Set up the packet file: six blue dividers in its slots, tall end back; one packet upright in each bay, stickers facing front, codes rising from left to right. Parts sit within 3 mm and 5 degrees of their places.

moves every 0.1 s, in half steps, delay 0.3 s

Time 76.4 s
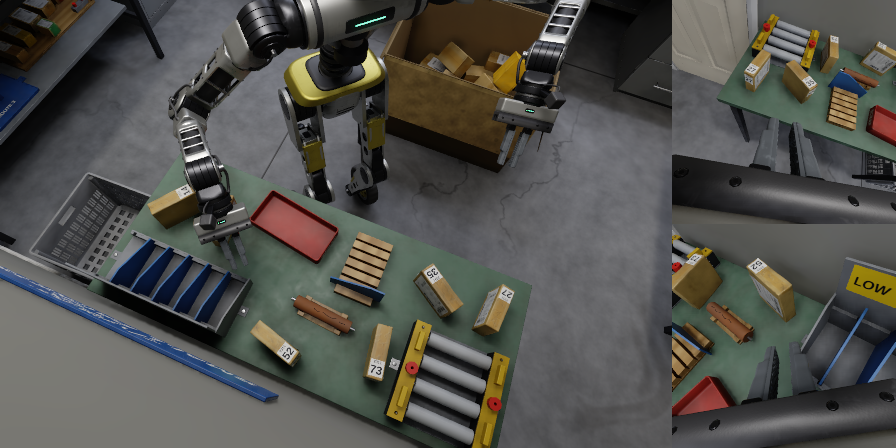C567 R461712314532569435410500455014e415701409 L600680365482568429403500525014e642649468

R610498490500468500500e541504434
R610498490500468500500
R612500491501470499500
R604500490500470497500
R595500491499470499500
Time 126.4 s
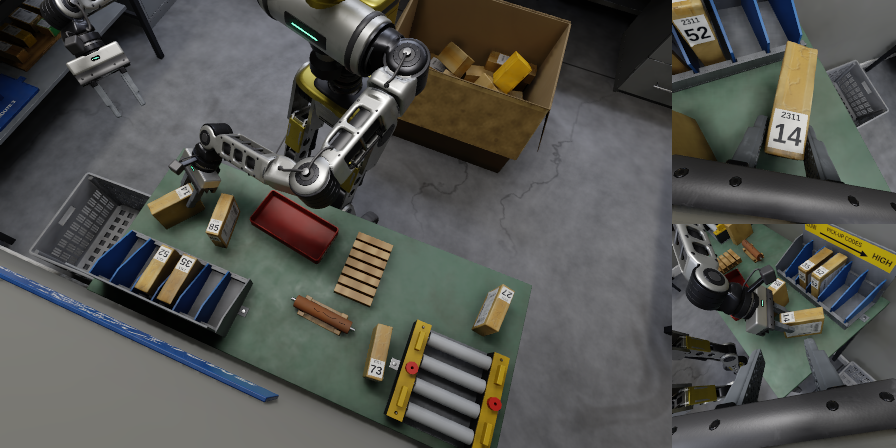C567 R391683396545568442421500439047e387667494 L410732366449579466445500583035e496670346

hold
hold
L500478500
L500452500
L499426499
L500416500
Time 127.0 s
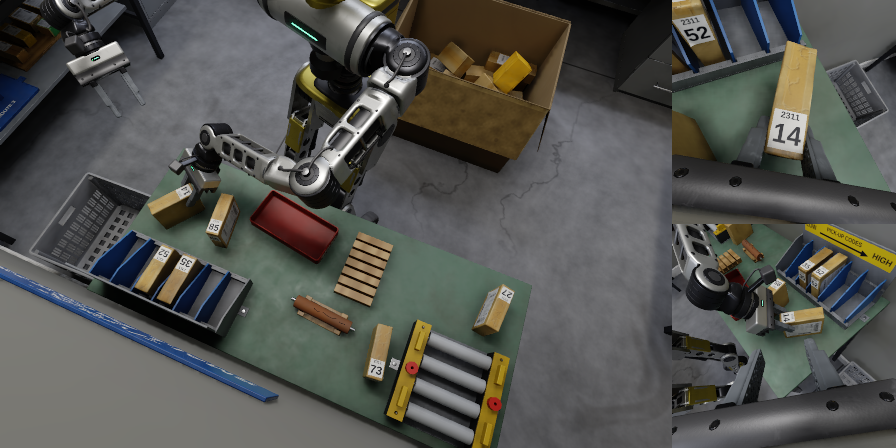C567 R391683396545568442421500439047e387667494 L411731366449579466445500583034e497669345

L500424500
L500438500
L504444493500494500500
L512444484500488500500e504464493
L524454473500484500500
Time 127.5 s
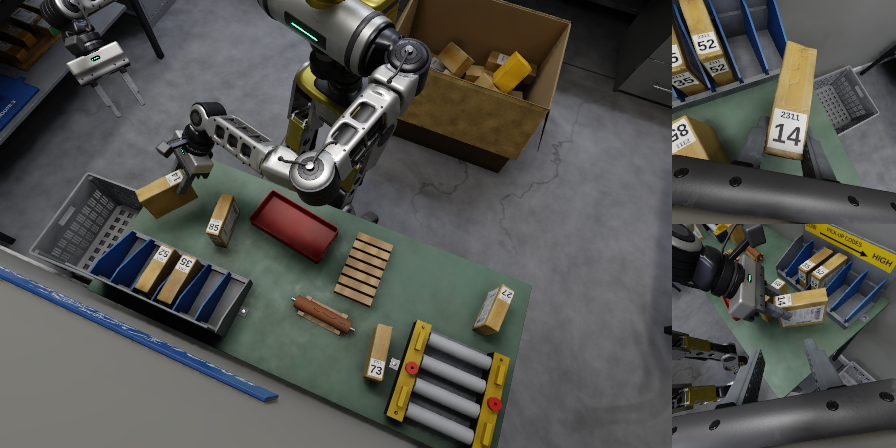C567 R391683396545568442421500439047e387667494 L411712366449579466445500583034e497660343

L533468463500482500500
L549484447500480500500
L561492431499478501500
L569496420499476501500
L574500415500476500500
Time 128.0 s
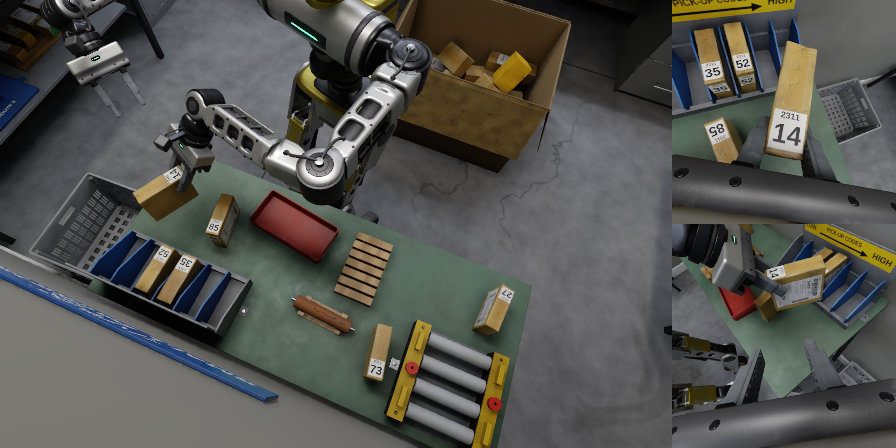C567 R391683396545568442421500439047e387667494 L418701357455579459433500574034e502654338

L575500417500476500500
L575500417500474500500e573494476
L568504421500472500500e561490483
L558508428499472499500e546496489
L544520434499478499500
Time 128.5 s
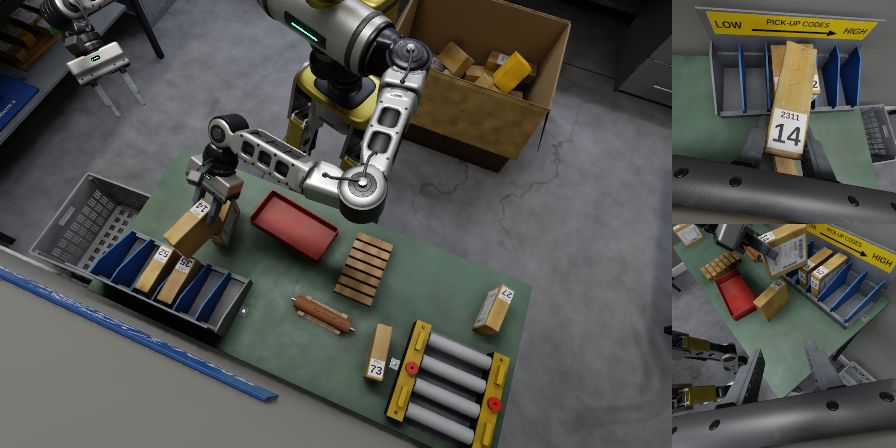C567 R391683396545568442421500439047e387667494 L438701335464579450418500557034e522653330

L533532437500484500500
L516536449500488500500
L504534465500490500500
L498522482497494500500
hold
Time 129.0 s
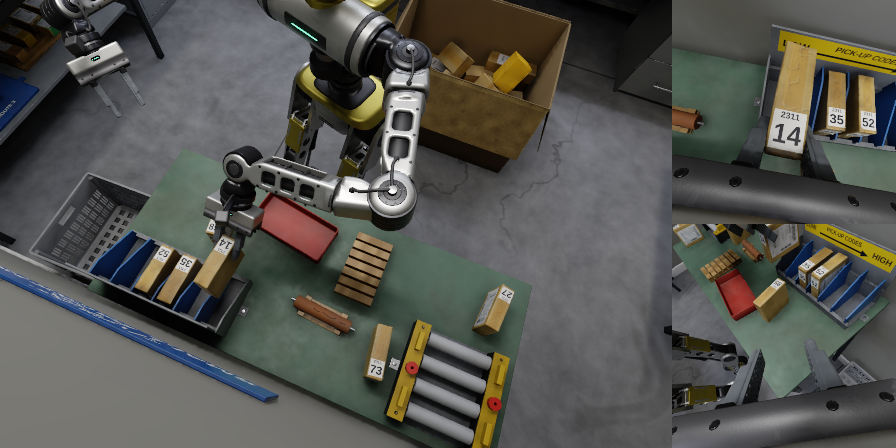C567 R391683396545568442421500439047e387667494 L449707317475579444409500541034e531656328

L499498501500500500500
L500498503
hold
L499502499
L496514487
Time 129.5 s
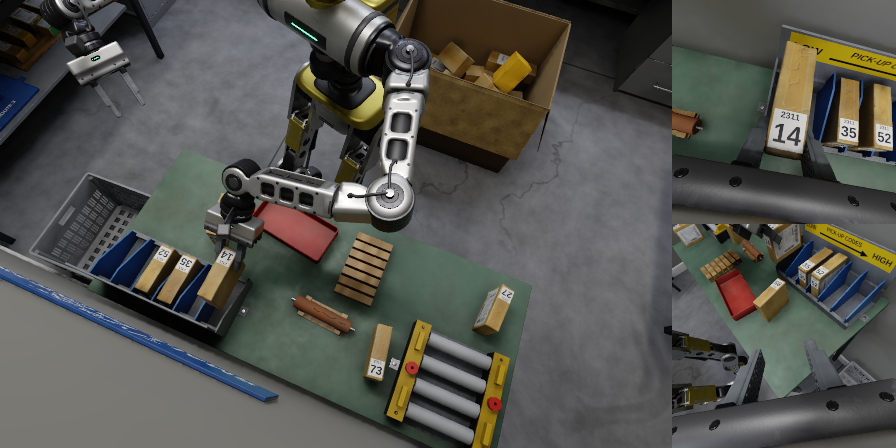C567 R391683396545568442421500439047e387667494 L448710315477579443408500538034e531657328

L490530476
L487544468
L487550465
L491550475
L494546489
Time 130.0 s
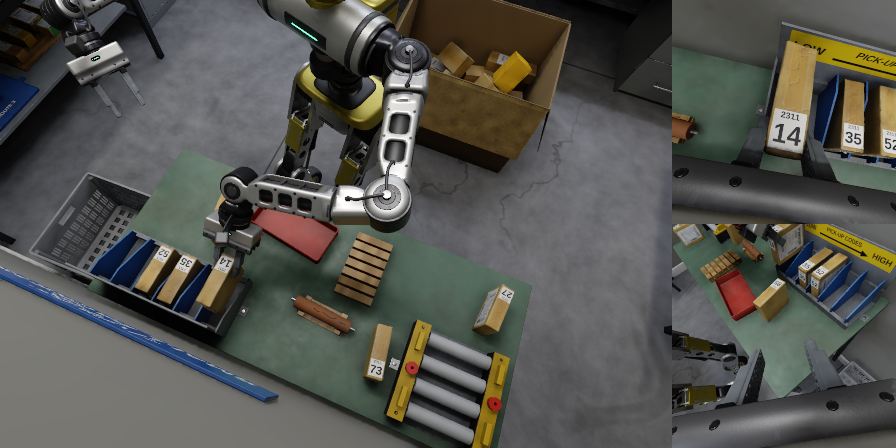C567 R391683396545568442421500439047e387667494 L447716310477579443408500538034e529660329

L499540496
L500536500
L500530500
L500522500
L500510500
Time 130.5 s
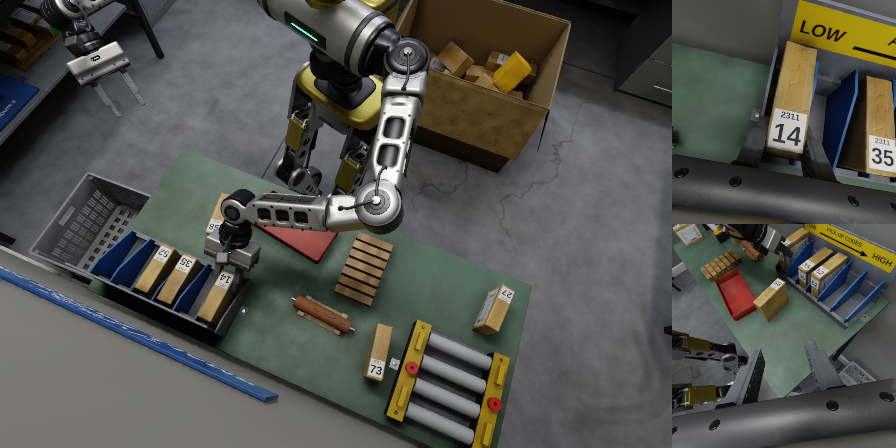C567 R391683396545568442421500439047e387667494 L445728306477579443408500538034e527666330

hold
hold
L500502500500500500510
L500502500500500500506
hold
hold
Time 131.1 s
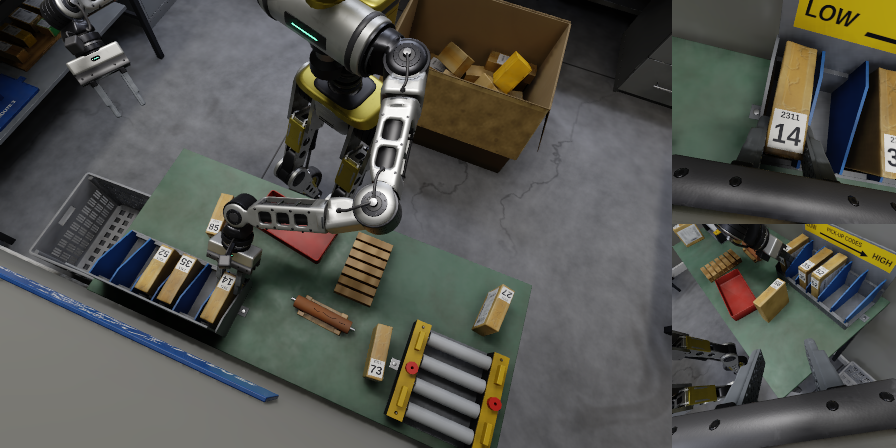C567 R391683396545568442421500439047e387667494 L445731306477579443408500538034e527668331

hold
hold
L506482514e504484496
L510460527
L516442538
L519434544
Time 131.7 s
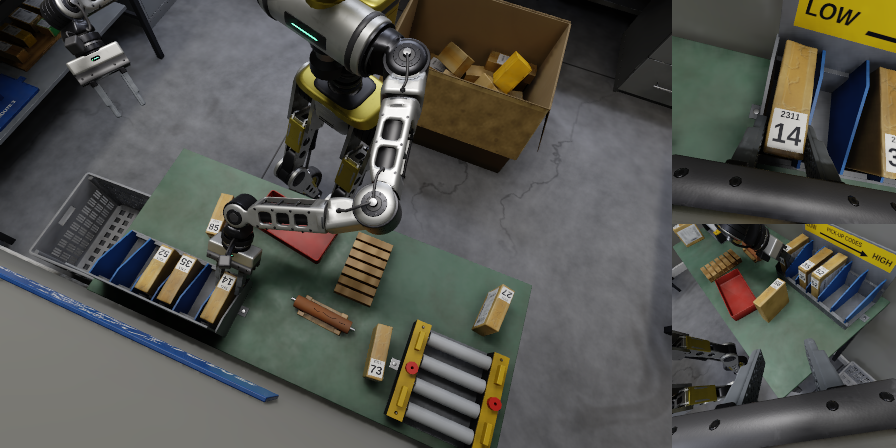C567 R391683396545568442421500439047e387667494 L446730308477579443408500538040e527666330

L515440537
L513454527
L520464514
L534466502500500500506
L562470488500502500500
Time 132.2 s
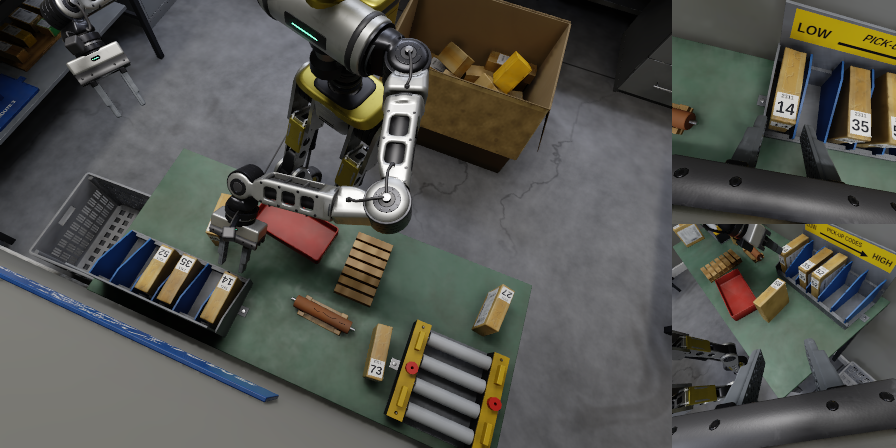C567 R391683396545568442421500439047e387667494 L450715317476579443408500538040e531660329

L587474476e600476497
L600476469500504500500
L603478469500504500500
L603478469
L603478469501502499500
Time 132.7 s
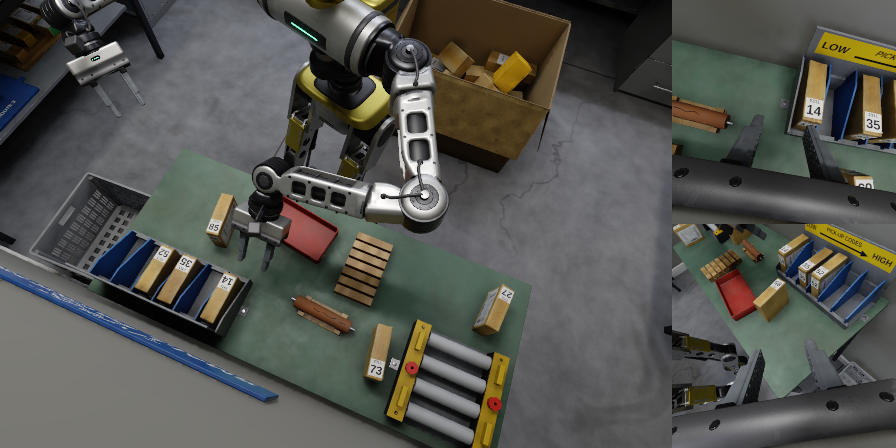C567 R391683396545568442421500439047e387667494 L468707313475578443408500540046e551655328

L603478469501504499500
L604478467500504500500
L606480471
L606484474500502500500
L606488477500504500500
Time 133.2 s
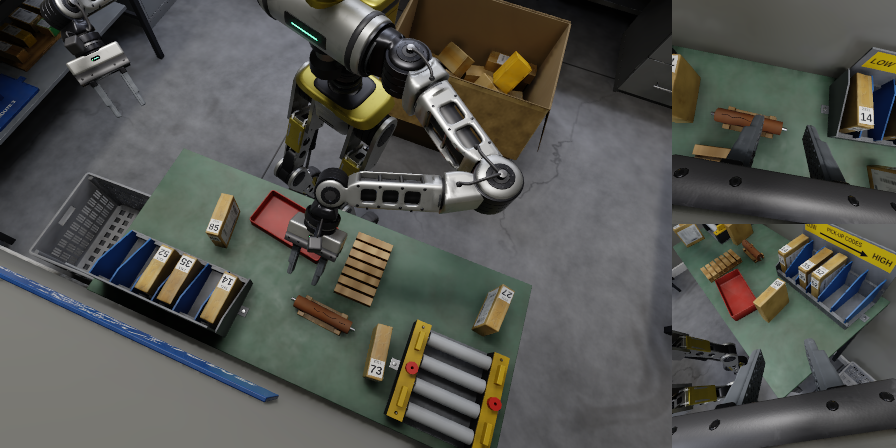C567 R391683396545568442421500439047e387667494 L496701305473579444410500543046e583652340

L609490480
L611494485500502500500e565500591
L612498491e557504591
L610502495500504500500e545502591
L610504498e537500588
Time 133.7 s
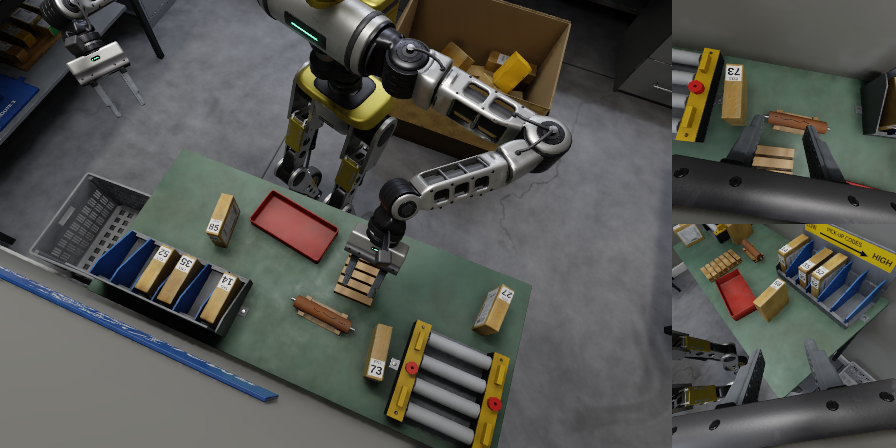C567 R391683396545568442421500439047e387667494 L526698299472579445411499545046e605650363

L610510504500504497500e530500584
L609514508e521500579
L608518512500504500500e515500576
L606520517e510504571
L606522519500504500500e505510564
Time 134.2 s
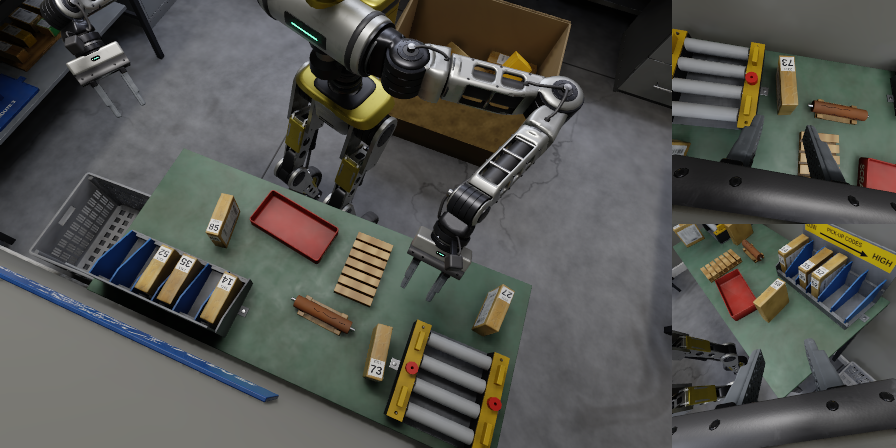C567 R391683396545568442421500439047e387667494 L556699299471579446412500548046e614651387

L606522519e502514555
L606524519500504497500e499520544
L605524518e498526537
L605524518500504500500e496532527
L605526518500504500500
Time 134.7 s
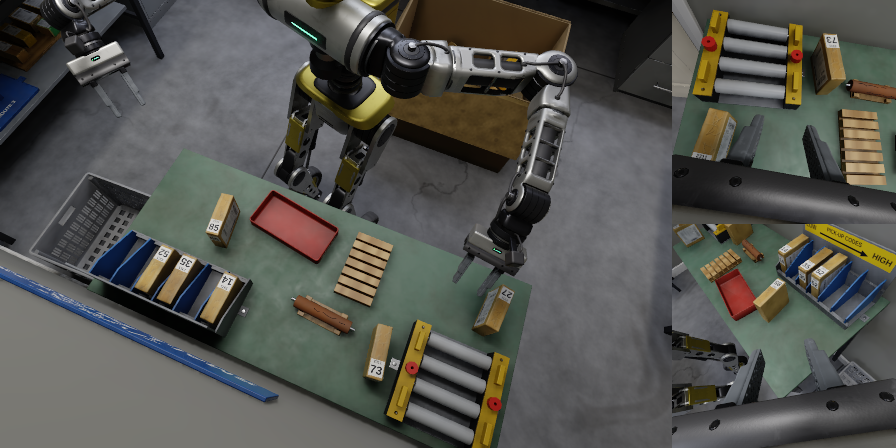C567 R391683396545568442421500439047e387667494 L585705304469579447414500550046e616654403

L592538514
L572548509500504497500
L542552502
L518546498
L506526497500500500500
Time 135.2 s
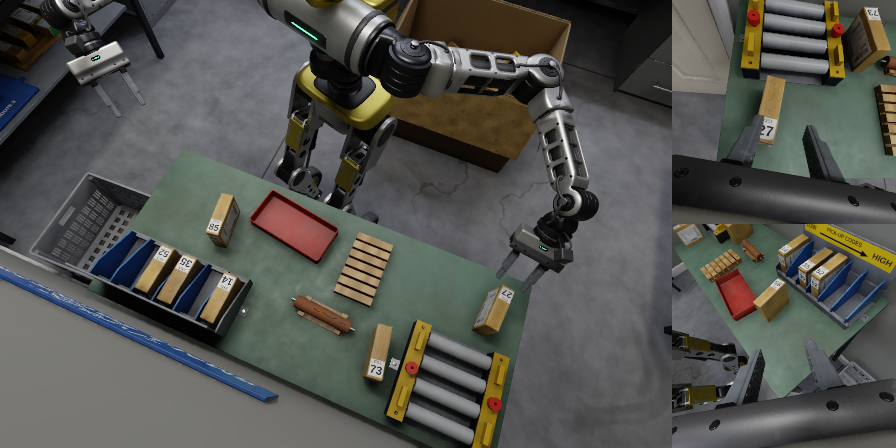C567 R391683396545568442421500439047e387666494 L610714308467579448415500553046e615662407

L501508499
hold
hold
L497514494
L494530489500498500500
L493540487e496522487
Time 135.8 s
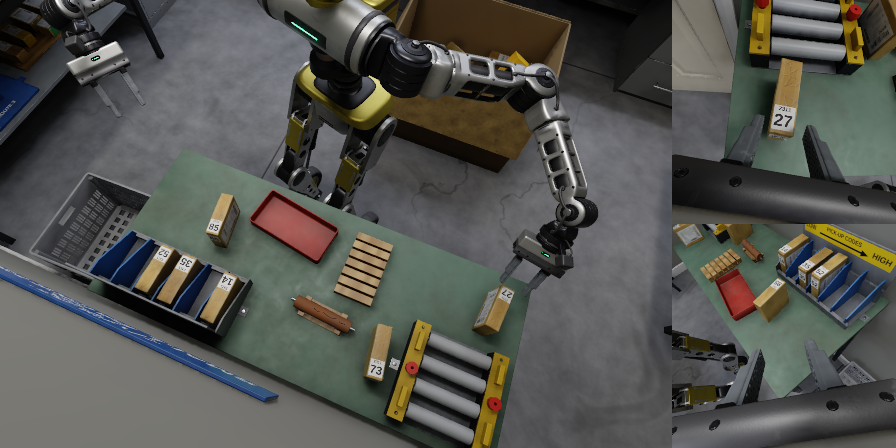C567 R391683396545568442421500439047e387666494 L613721307467579448416500554046e614665405

L493540487500498500500e495524485
L493538487500498500500e495518485
L494532489e497512486
L496518493501498499500e497508494
L499506499e500502497
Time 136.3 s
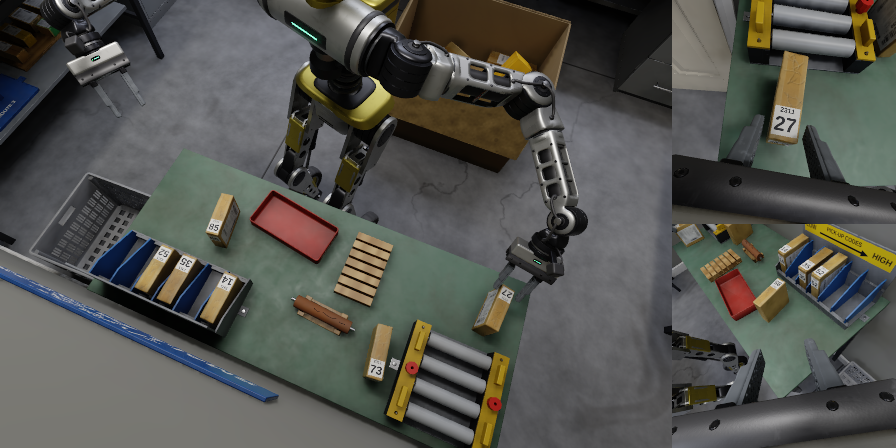C567 R391683396545568442421500439047e387667494 L611730305467579448415499553046e613669401

hold
L500500500500500500495
hold
L500498500500500500495
hold
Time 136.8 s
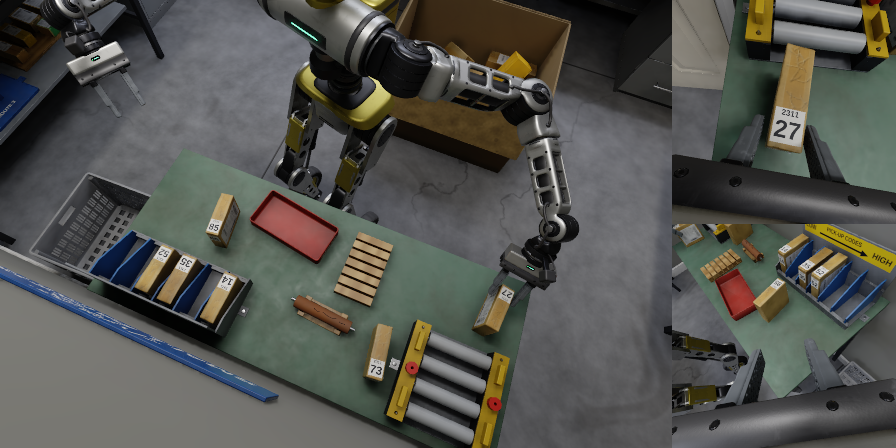C567 R391683396545568442421500439047e387667494 L610733304468579448414500551046e613670400

L500500500500500500495
hold
L500502500500500500495
hold
hold
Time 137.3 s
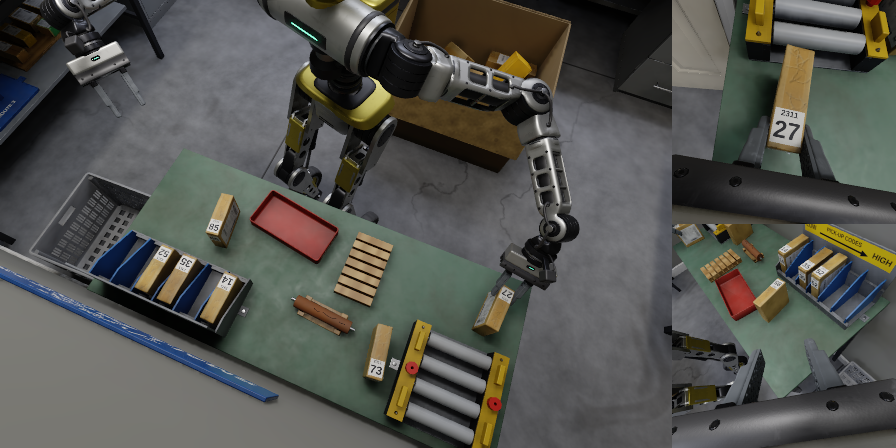C567 R391683396545568442421500439047e387667494 L610733303468579448414500551033e613670400

hold
L500478500
L500452500
L499426499
L500412500499500501500
L500408500e506468508
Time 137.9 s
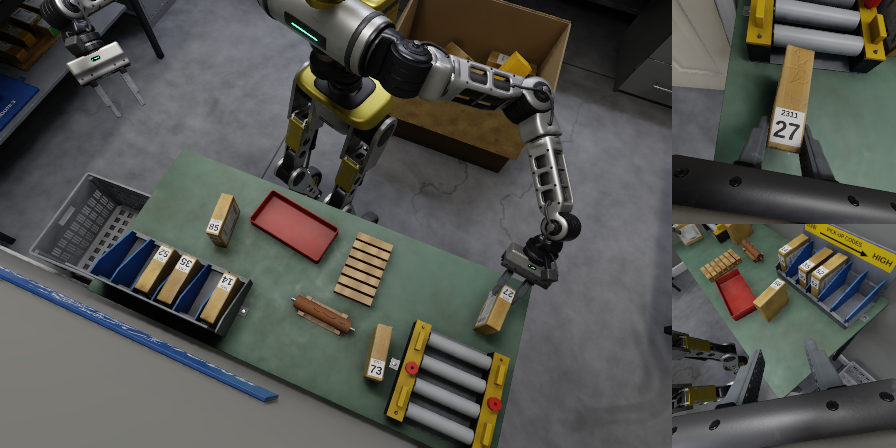C567 R391683396545568443421500439047e387667494 L611728303469579448414500551032e614667401

L497408500e504472507
L487414499e503470511
L473426499e503470506
L442452500500498500500e502476507
L412478499500496500500
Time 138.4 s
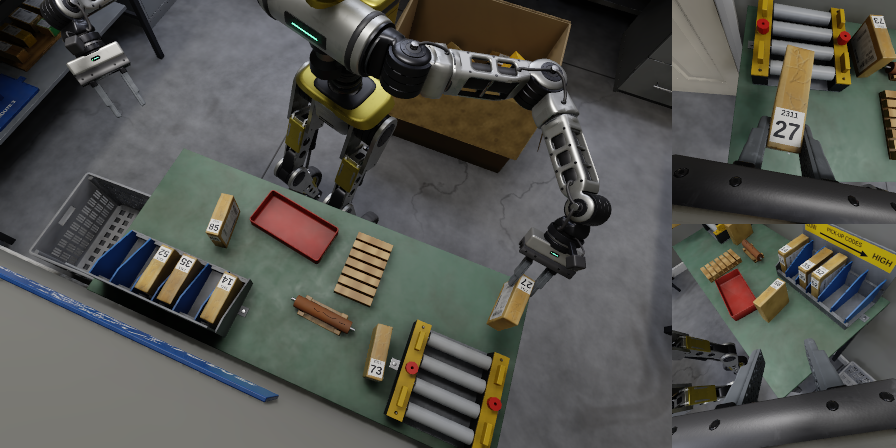C567 R391683396545568443421500439047e387667494 L609704304468579448414500551032e616658404

L397492497
L390498499499498501500
L388500498499498501500e501480479
L388500498499498501500e499486466
L388498498500498500500e498484453
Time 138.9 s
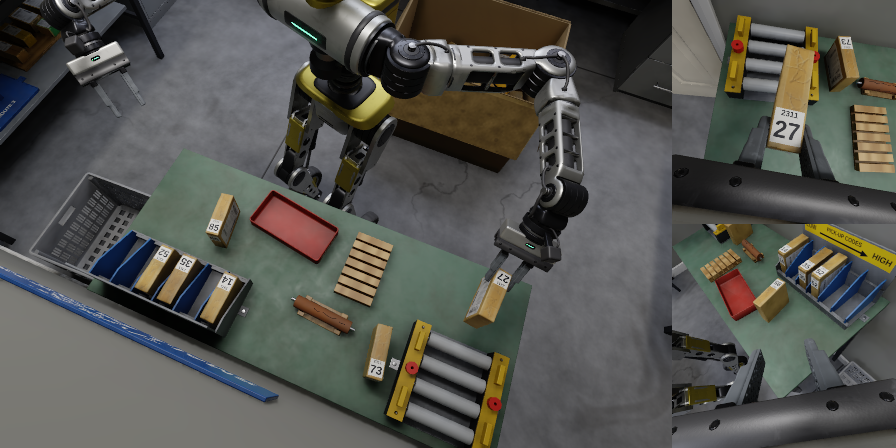C567 R391683396545568442421500439047e387667494 L586698303470579447413500549032e616650403

L388498500501496501500e496484446
L388500500e495494439
L390500502499498501500e489504431
L390498502499498501500e480510417
L390498505501496501500
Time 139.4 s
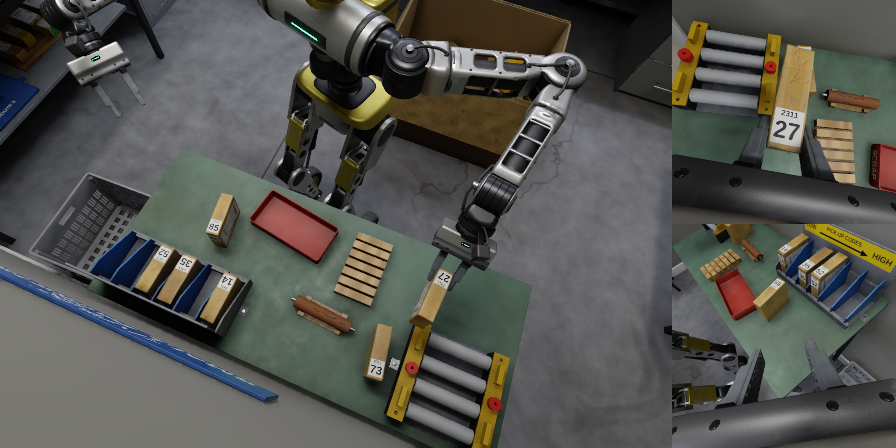C567 R391683396545568443421500439047e387667494 L556698303471579446412500547032e615647390

L390498507
L391502512499498501500
L390498513499498501500
L390498516499496501500
L390500519
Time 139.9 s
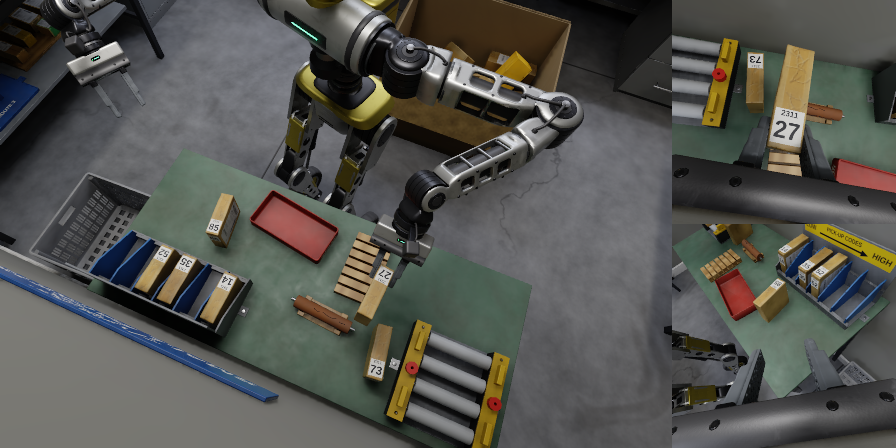C567 R391683396545568442421500439047e387667494 L526698305472579445411500545032e606649365

L390500522500498500500
L393498524501498501500
L392498526501498501500
L392498529500498500500e380502437
L392500532499498501500
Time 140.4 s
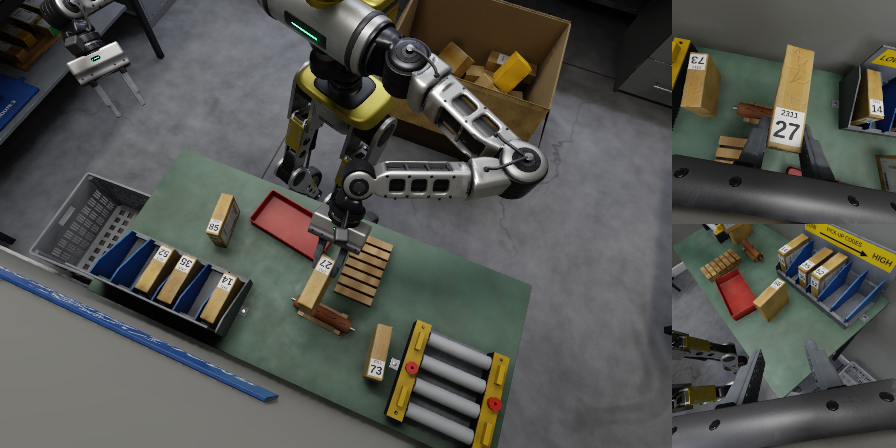C567 R391683396545568443421500439047e387667494 L496698310474579445410500543032e583652340

L393498530499498501500
L393498530500498500500
L393498530500498500500
L392500532499498501500
L396502530499498501500
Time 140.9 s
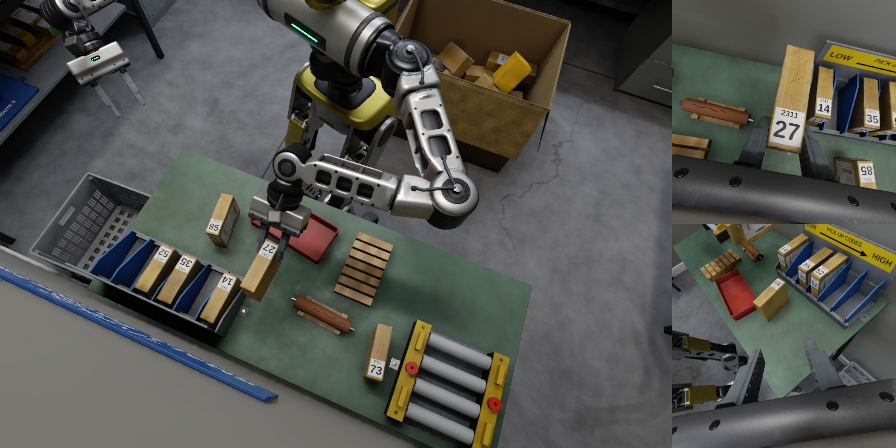C567 R391683396545568443421500439047e387667494 L467698318475579444408500540032e549653328

L401508524499498501500
L421530507e421508518
L445552491
L469554481
L486548480
